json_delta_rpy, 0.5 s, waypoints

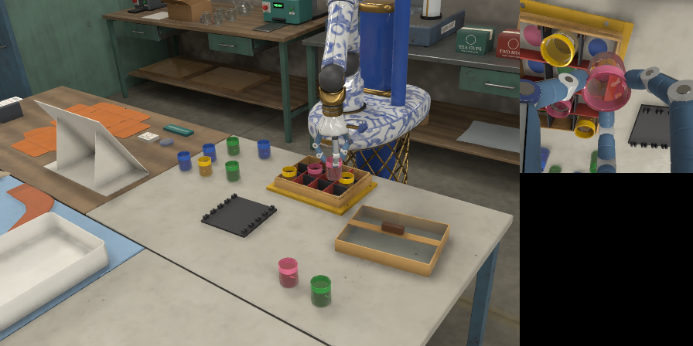R 415 208 161, 0 1 -100, 96 -28 0, 40, tips 0 -28 145, 24 14 145, -24 14 146. Base. Camera 1557 1038 887, -62 -62 -47, -68 73 -8

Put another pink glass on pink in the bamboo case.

{"arm": {"position": {"x": -114.9, "y": -9.4, "z": -10.3}, "rotation": {"roll": 0.0, "pitch": 0.7, "yaw": 0.7}, "grip": 0.18, "thumb": {"thumb_x": 0.0, "thumb_y": 19.2, "thumb_z": -8.5}, "index": {"index_x": -23.4, "index_y": -13.1, "index_z": -12.6}, "middle": {"middle_x": 24.8, "middle_y": -15.2, "middle_z": -13.8}}, "base": {"forward": 0.0, "left": 0.1, "turn_left": 0.0}}
